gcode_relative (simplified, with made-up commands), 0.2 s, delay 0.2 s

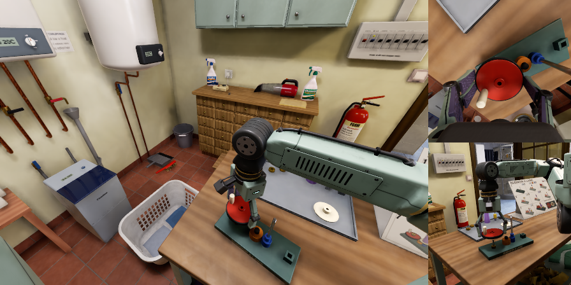R 520 109 928, 1 0 -100, -63 -78 0, 91. Base. Camera 233 43 1354, 72 40 -57, 49 -87 0

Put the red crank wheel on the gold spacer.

G91 G1 X-0.7 Y-0.1 Z-2.3 A0.0 B0.0 C0.0 S85.3
